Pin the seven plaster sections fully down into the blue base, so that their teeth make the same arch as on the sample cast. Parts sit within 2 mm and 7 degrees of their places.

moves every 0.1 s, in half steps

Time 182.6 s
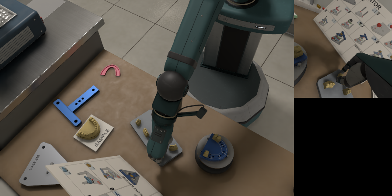C559 R494692318502600505451505413001t515536624i516560625m507544565e543602413

R504478499500498500500
R518470497500496500500
R537462496498494501500
R563454492496492501500
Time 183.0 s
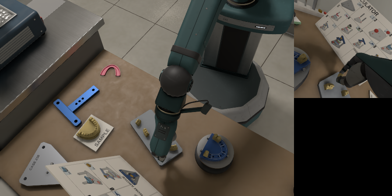C559 R498686317502600504454504412001t515536624i516560625m507544563e545599415

R582446488496490501500
R591444487496486501500
R594448487496486501500
R587462487497488500500
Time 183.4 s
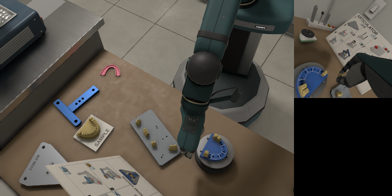C559 R516675315500600500462500408001t515536624i516560625m507544563e554592420

R575478488497490500500
R550492491497492500500
R529500496
R513506498
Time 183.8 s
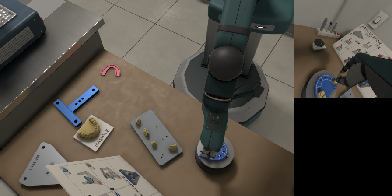C559 R526672313500600499467499406001t515536624i516560625m507544563e559589421

R504510499
R502508499
hold
hold
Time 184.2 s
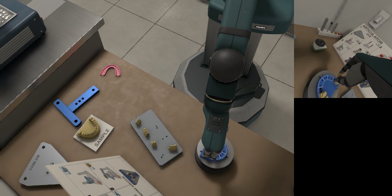C559 R527674313501600499467499406001t515536624i516560625m507544563e559589421

hold
hold
R500510500
R500518500
R500522500t502510497m500501500
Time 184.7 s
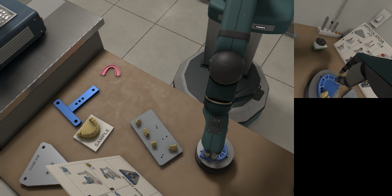C559 R527676313501600499467499406001t515536624i516560625m507544563e558590420

R500522500
R500516500
R500510500498500501500
hold
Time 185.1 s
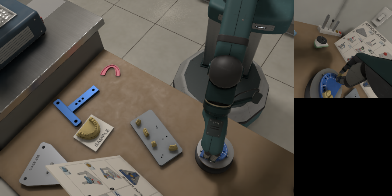C559 R527679313501600498467498406001t516536624i516560625m507545563e558591419

R498502501
R497502500
R498504501
R500504500
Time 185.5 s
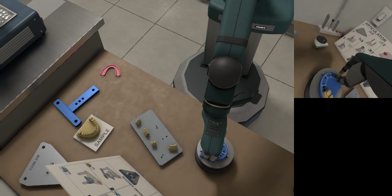C559 R527680313500600498467498406001t516536624i516560625m507545563e558591419

R500504500
R500506500
hold
R500506500
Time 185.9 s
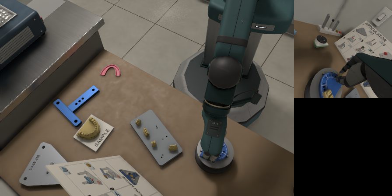C559 R527680313500600498467498406001t516536624i516560625m507545563e558591419

hold
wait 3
R500502500
R500496500
R500486500
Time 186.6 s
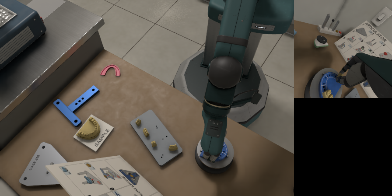C559 R527680313500600498467498406001t516536624i516560625m507545563e558591419

R500474500
R500470500
R500472500
R500484500
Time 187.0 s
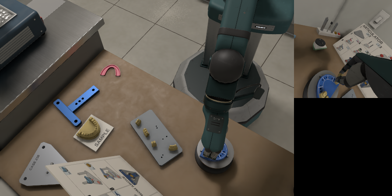C559 R527674313500600498467498406001t516536624i516560625m507545563e559590421

hold
hold
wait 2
R500500500501498502500
R502500499502496503500
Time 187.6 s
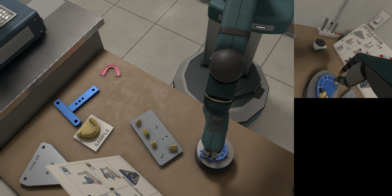C559 R527674313500600498468498405001t516536624i516560625m507545563e559589421

hold
hold
R500500500500500500500
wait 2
R500508500
R500518503
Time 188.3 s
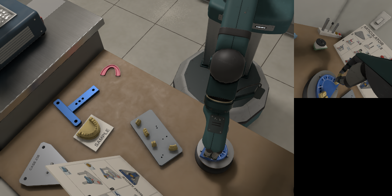C559 R527674313499600499469499405001t516536624i516560625m507545563e559590420

R500522503
R500522500
R500516500
R500510500
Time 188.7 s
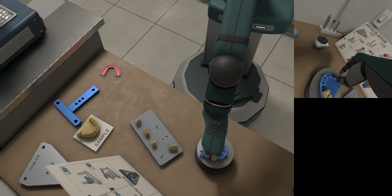C559 R527679313499600499469499405001t516536624i516560625m507545563e558591419

R498504501
R497502500
R497502500
R498502501
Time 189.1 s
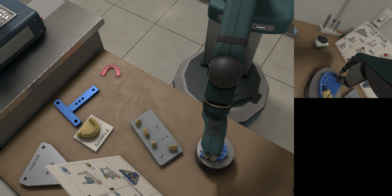C559 R527680313499600499469499405001t516536624i516560625m507545563e558591419

R498504501
R500504500
R500506500
hold
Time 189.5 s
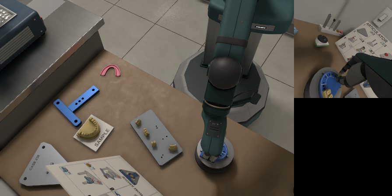C559 R527680313499600499469499405001t516536624i516560625m507545563e558591419

R500504500
hold
hold
hold
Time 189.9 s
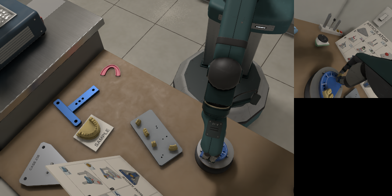C559 R527681313499600499469499405001t516536624i516560625m507545563e558591419

hold
R500504500
R500506500
R500508500
hold
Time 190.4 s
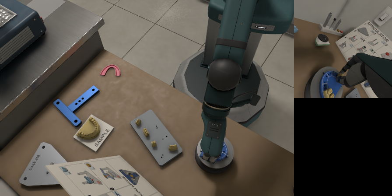C559 R527682313499600499469499405001t516536624i516560625m507545563e558592418

R500502500
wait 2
Rt501505498i501495498
Rt500499500i500499500
Rt500498500i500502500
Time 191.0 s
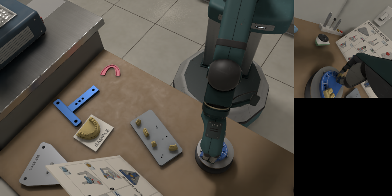C559 R527682313499600499469499405003t516535625i516560626m507545563e558592418

Rt500496500i500504500
Rt500493500i499506500m500500502
Rt500492500m500498506
Rt499493500i499502500m500498507
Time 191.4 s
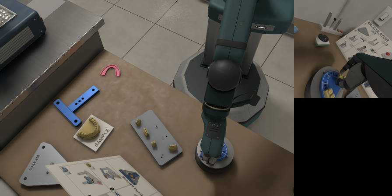C559 R527682313499600499469499405012t516528624i515566626m507544566e558592418

Rt499495500m500500505
Rm499501504
Ri500499500m499501503
Rt500499500
Rt500501500m500500502
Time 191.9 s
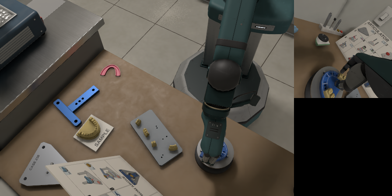C559 R527682313499600499469499405015t515525624i515566626m506544572e558592418

hold
R500494500t500502500m500500502
R500482500
R502470503501498502500t500502500m500499501
R507464507501494504500
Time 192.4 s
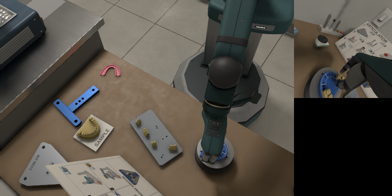C559 R527679314499600499470499405013t515527624i515566626m506544574e558591419

R513470511503488508500
R522484517505482511500
R522496517505482511500
R516498513503486508500
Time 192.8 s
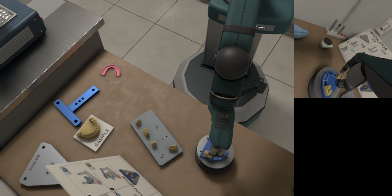C559 R531675317492600501481499402011t515528624i515565626m506543574e560588423

R509500509501492504500
R504500502501496502500
hold
hold
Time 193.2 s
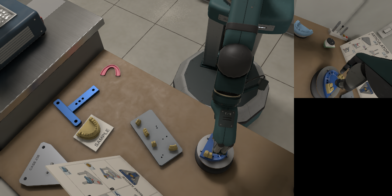C559 R532675318490599501484500401011t515528624i515565626m506543574e561587424

hold
Rt500498501i499504500m500501501
Rt500483502i499520500m499504511
Rt500461498i500540495m498527535
Rt500446487i502553485m497564538
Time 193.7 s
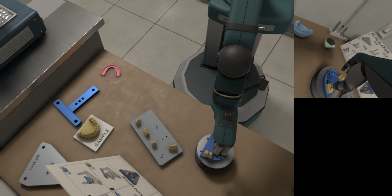C559 R532675318490599502484500401040t515512626i515585626m505548589e561587424

Rt498455483i505541484m499578520
Rt499471483i503522489m500557501
Rt501488491i504511493m501526494
Rt501495495i503506496m500511495
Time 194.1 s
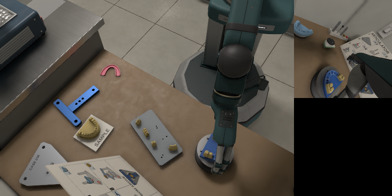C559 R532675318490599502484500401096t514465608i519626610m504624611e561587424

Rm500506497
R498506501t500507506i501488509m500491508
R496516501t500512509
R496534501t500512509i500493505m500490508
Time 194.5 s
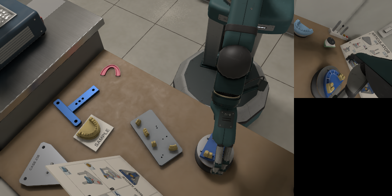C559 R531676318490599502484500401096t515467610i521624613m504624614e561587423

R498552501t500505504i500498501m500498501
R498560501t500497498i500498501
R500552500t500494496m500499501
R500540500t500499499
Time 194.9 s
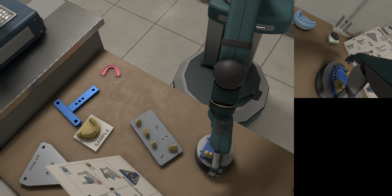C559 R531688318490599502484500401096t515472614i521617617m504619617e559591419

R500526500t500503501
R500514500t500504502
Rt500501501i500501500
Rt500503501i500498501m500497501
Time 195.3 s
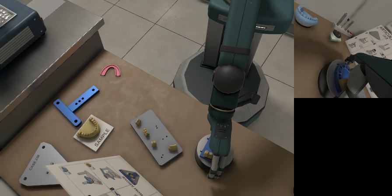C559 R531691318490599502484500401096t515476616i521617617m504617619e559592418

Rt500503501i500497501
Rt500500501i500500501m500501499
Rt500503503i500498502m500496503
Rt500504503
Ri500494503
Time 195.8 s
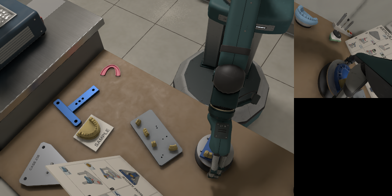C559 R531691318490599502484500401096t515479618i521614619m504613622e559592418

Rt500503502i500495503m500495503
Rt500502501i500496503m500495503
Rt500504502i500496503m500495503
Rt500506503i500494503m500495501
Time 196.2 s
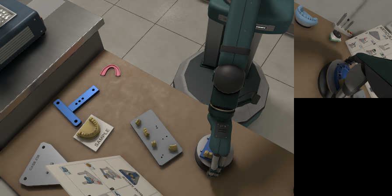C559 R531691318490599502484500401096t515483620i521610623m504607625e559592418

Ri500493502m500494500
Rt500506502i500498501
Rt500501500m500495500
Ri500501500m500495500
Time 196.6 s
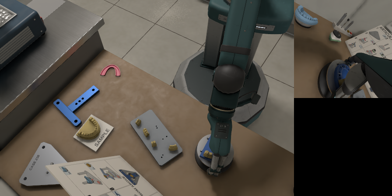C559 R531691318490599502484500401096t515486622i521608623m504601625e559592418

Rm500495500
Rm500495500
Rm500495500
Rm500495500
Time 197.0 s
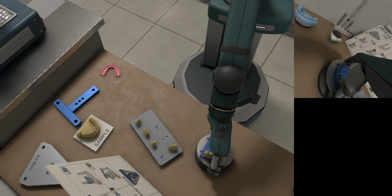C559 R531691317490599502484500401096t515485622i521609623m504594625e559592418

Rm500495500
Rt500507502i500493502m500498500
Rt501520504i499485504m500494500
Rt501533504i499478505m500490499
Rt501536503i499478504m500487499
R498500501499504498500t500539503i499475504m500481498
R496500501498508494500t500540503i499472503
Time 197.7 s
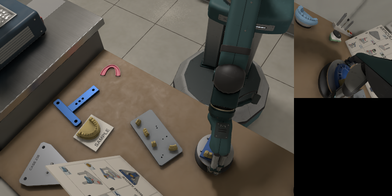C559 R531691318491600502483500401093t515490623i522603625m504592625e559592418

R494500502497516490500t501540503
R492498503494524485500t503541503i498475502
R491498504492530481500
R491498504491532480500t509542504i498479502m500484498
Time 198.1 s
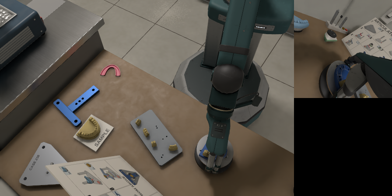C559 R532691318501600500469501405090t510489623i522599625m504590625e559592418

R491498504491532480500
R491498504489532481500t511541504i498480502
R491498501487528485500
R491498501489520488500
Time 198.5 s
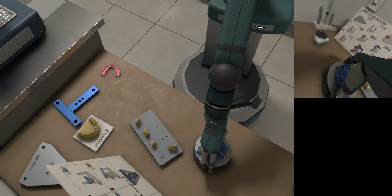C559 R532691318515599493450501414090t511489623i522598625m504590625e558591419

R491498501491512494500
Rt511541503i498480502
R491498501496504501500
hold
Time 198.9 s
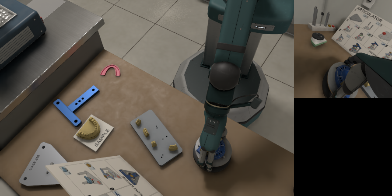C559 R532691318518598490445501416089t512490623i521598625m504589625e558591419

hold
hold
R491498501494506499500
R491498501492510496500
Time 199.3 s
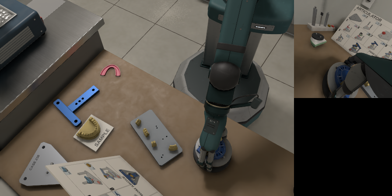C559 R532691318519598489444501417089t514490623i521598625m503589625e558591419

R491498501489518491500
R490498503485524486500
R488500504482526486500
R488500504480526485500
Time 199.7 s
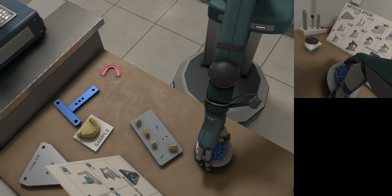C559 R532691317524595481434501424089t515490623i521598625m504589625e558590420

R488500504478528483500
R488500504478526483500
R488500504477524485500
R486500505477524485500
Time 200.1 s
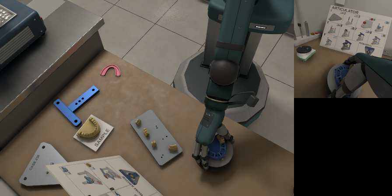C559 R533690317531588463422501437089t515490624i521599625m504589625e559589421

R487502506482518488500t502539502i498480502m500485499
R487502509487512495500t491533501i499481502m500485499
R489502508492506499500t489532501m500484499
R489502508t488532501i500481502
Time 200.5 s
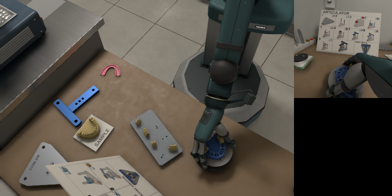C559 R533690316533580450416501446080t526497625i520596626m503588625e558589421

R489504508498502501500t487532501m501485499
R489504508t486533501
Rt484533501i501482502
hold
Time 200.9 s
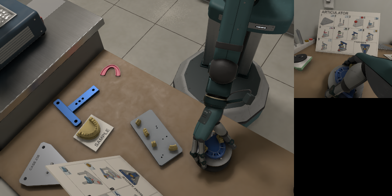C559 R532690316532580450416501447081t525496625i520595626m504587625e558589421

R495504506t482534500i501483501m502486499
hold
R498500501500500500500t480535500
hold
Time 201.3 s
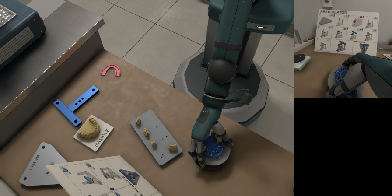C559 R531690317533580450415502448081t522495625i521594626m505587626e558589422

R502500499t480535500i500485501
hold
R504502499
R498500501500500500500t482535499i501485501
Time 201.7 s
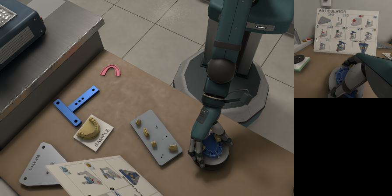C559 R530689316533580450414503448082t519494625i521594626m504587626e558589422

hold
hold
hold
Rt493527502i500490501m501490499
R504504502496494508500t496509501i500497500m500496500
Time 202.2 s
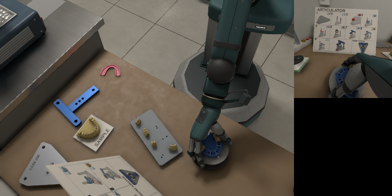C559 R530689316534580450414505450082t517494625i523593627m505587626e558589422

R507506503494492509500t500499500i500501500m500501500
R507506503496494508500t499497499i500503500m500503500
Rt498495499i500501501m500504500
Rt497486493i499517493m500523496
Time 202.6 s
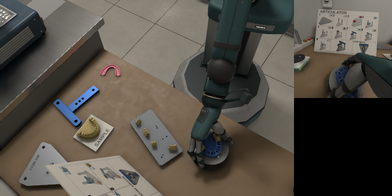C559 R531690317532580450415501447090t518490624i523598626m505592626e558589422

Rt501479487i498519491m500529492
Rt497480485i498521489m500522493
Rt496486488i499508496m500508496
Rt495491491i500501499m500500499
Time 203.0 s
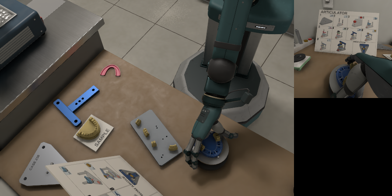C559 R531690317532580450415500447096t516467609i521619616m504619619e558589422

Rt495496494
Rt497498496
Rt500505505
Rt503506506
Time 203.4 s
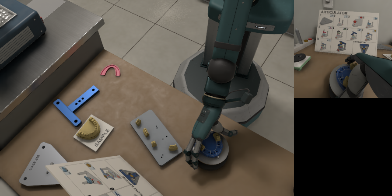C559 R531690317532580450415500447096t511464605i521617617m504618619e558589421

Rt504507506
hold
Rt502502501
Rt501500500
Rt501499499
Rt500498499
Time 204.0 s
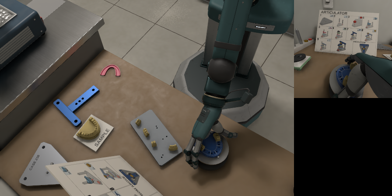C559 R531690317532580449415500447096t515469610i521617617m504618619e558589422

Rt500497499
Rt499497498
hold
Rt499498498
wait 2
Rt500505504
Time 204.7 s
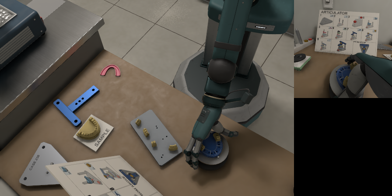C559 R531690317532580450415500447096t514465607i521617617m504618619e558589421

Rt501506506
Rt501506505
Rt501504503
Rt500503501
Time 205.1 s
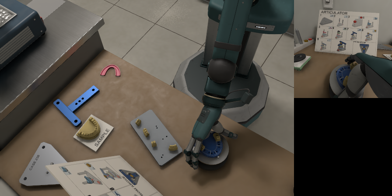C559 R531690317532580450415500447096t515471613i521617617m504618619e558589421

hold
Rt500502501
Rt500501500
Rt500499499
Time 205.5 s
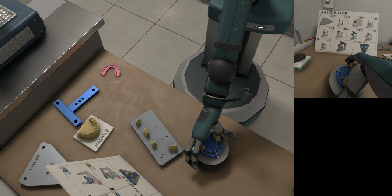C559 R531690317532580450415500447096t515474615i521617617m504618619e558589421

hold
Rt500498499
hold
Rt502500500
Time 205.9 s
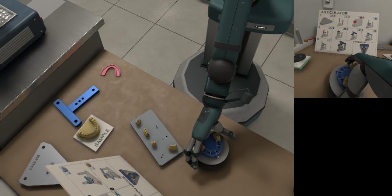C559 R531690317532580450415500447096t514474614i521617617m504618619e558589421

Rt501499500
hold
hold
Rt500502501
